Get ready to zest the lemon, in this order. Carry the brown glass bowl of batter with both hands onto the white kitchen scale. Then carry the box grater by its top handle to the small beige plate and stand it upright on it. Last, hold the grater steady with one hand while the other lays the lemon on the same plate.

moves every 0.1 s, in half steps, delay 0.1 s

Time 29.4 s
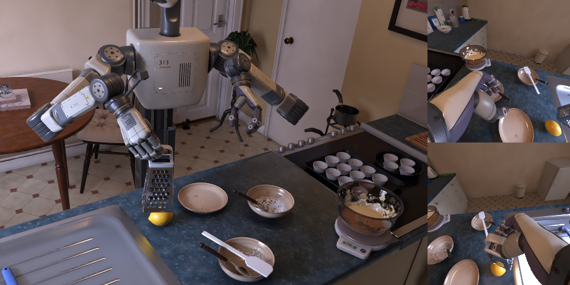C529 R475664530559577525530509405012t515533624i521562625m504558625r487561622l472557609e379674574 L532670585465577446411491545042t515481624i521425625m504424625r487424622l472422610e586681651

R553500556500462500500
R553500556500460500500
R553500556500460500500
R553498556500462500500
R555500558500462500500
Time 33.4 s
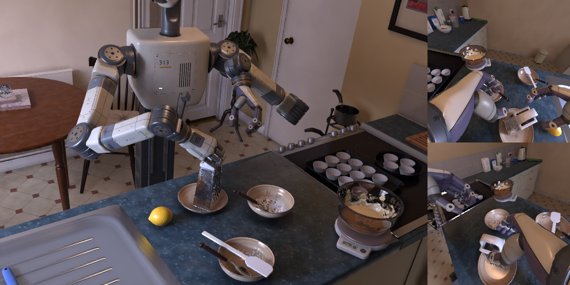C529 R508684563522575562591507459059t515510624i521584625m504584625r487588622l473586609e410688572 L533670585465576446411491545042t515481624i521425625m504424625r487424622l472422610e586681651

R466506437491546498500m500511500 L485502492t500488498i500506499m500503499e497492488
R463522450491550498500r500503500l500505498 L475506486t500495500i500503500m500502500e497480480
R457530464491550496500l499505498 L468508482500502500500t501487498i500507499m500504499e495476474
R452532478491548496500 L461508478t500506501i500498500m500501500e491474467
R446534486491548498500 L455510473500502500500e488472462
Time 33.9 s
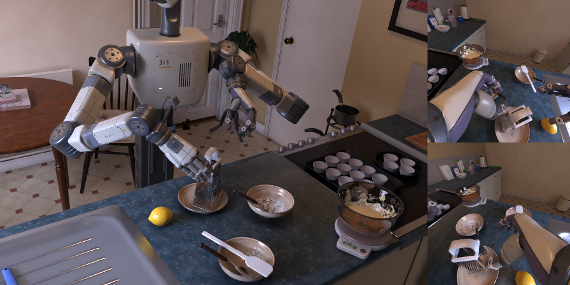C529 R499688549547578541566500425086t515496624i521597625m504597625r487598622l472597606e395689575 L527671582465576446411491546026t516470623i521431625m504428625r487426622l472425610e586678648

R442536491491548498500 L453510471500502500500i500496501e485468461
R441538495491548498500 L453510471500502500500e481470460
R440540500491548496500 L455510473e481470462
R440542502491548496500 L460510476500502500500e483472467
R440540500491550498500 L468506482e487472475
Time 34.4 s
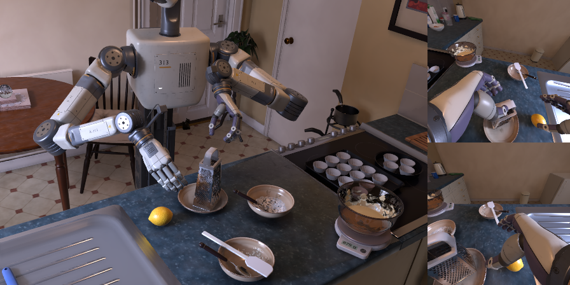C529 R484698546560579510527492404086t515496624i521597625m504597625r487598622l472598606e377695587 L515674574464577447412491547037t515479624i521427626m504428625r487426622l472425610e581670637

R442540499493550498500 L476504488e493474481
R442540499493548498500 L485504492e497484488
R444540501491546498500
R452532499492540500500
R465526499496532499500
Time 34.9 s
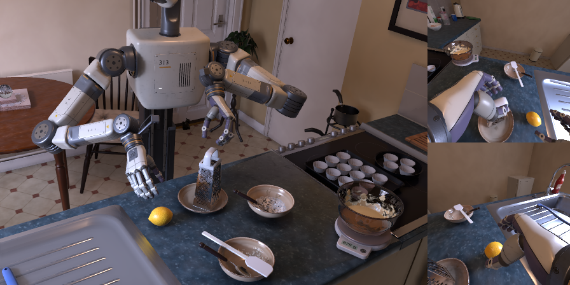C529 R469708545560577478484484402086t515496624i521597625m504597625r487598622l472598606e370704603 L510675572464577447412491547037t515479624i521427626m504428625r487426622l472425610e579665633

R479518499498520499500
hold
R498502499
R499500498501500502500
hold
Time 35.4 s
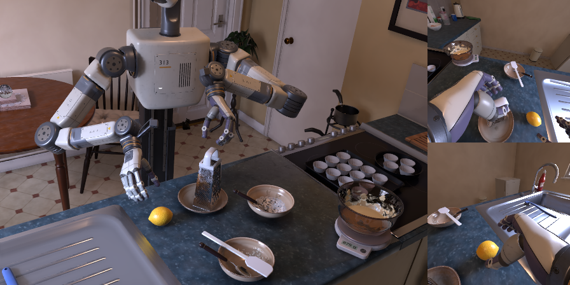C529 R465711545557576470473483405086t515496624i521597625m504597625r487598622l472598606e370708608 L510675572464577447412491547037t515479624i521427626m504428625r487426622l472425610e579665633

hold
R509520495t500501500 L502516499t500499500i500501499m500501500r500501500
R518540491t500502500i500499500r500497500l500497501e512512507 L501530498500498500500i500501499m500499500r500503500l500502500
R524554489t500506501i499496501m500498500e519518507 L503536497t500492499i500504499m500501500
R525554487t500503500i500497500m500497500e521520509 L502534499t500498500i500501500m500502500
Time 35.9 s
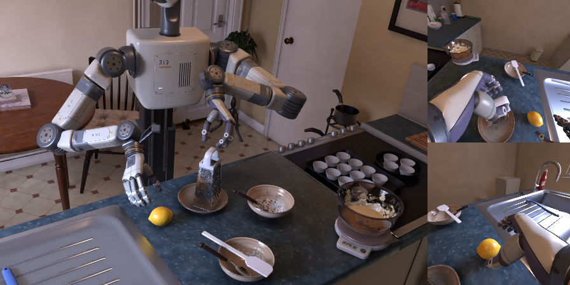C529 R467716543557577470473483405084t515497624i521596625m504597625r487596622l472596607e371709609 L510679571464577447412491547035t515478624i521428625m504427625r487428622l472426610e579667634

R525552487t500504500i500497500m500499500e525520510 L500534500t500490498i500504500m500503500
R524544487t500499500i500501500e522516506 L500528500t500502501i500498501m500499501
R520538490i500501500m500499500l501498501 L500518500t500492499i500504500m500502500
R518530491 Lt500505501i500499500m499500500
R511518495l500499501 Li500499500
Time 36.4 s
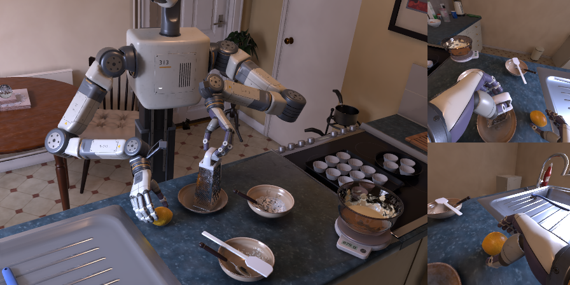C529 R473728540557577470473483405080t515499625i521594625m504595625r487595622l473594607e377714610 L511686571464577447412491547025t515471624i521432625m504430625r487429622l472427610e580671636

R503508497l500502499
hold
Rl500502499
Rt500504500i500494500m500494500r500495500l499494501 Lt500495500i500505500m501506500r500506500l500505500
Rt500510500i500488500m500488500r500489500l499487501 Li500510500m501510500l500510500
Rt500510500i500488500m500488500r500489500l499488501 Li500504500m500505500r500506500l501505500
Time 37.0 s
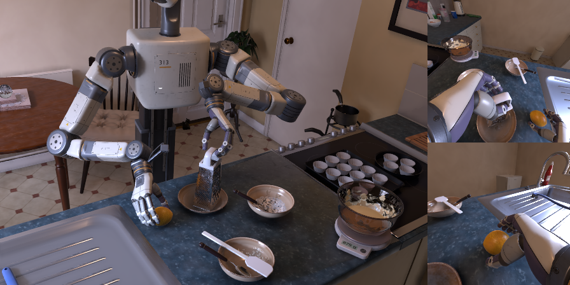C529 R474730540557577470473483405078t515500625i521593625m504593625r487594622l473591609e379715611 L511686571464577447412491547030t515475624i521431625m504431625r487431622l472428610e580671636

Rt500510500i500488500m500488500r500489500 Lt500496500i500505500m500504500r500505500l501505499
Rt500509500i500495500m500495500r500495500 Lt500496500i499500500m500502500
Rt500498500i500499500m500499500r500494500l500499500 Lt500496500l500502500
Rt500503500i500499500r500495500 Lt500498499i500503499r500505500l500504500
Rt500505500i500498500m500498500 Lt500496498i500505498m500500499
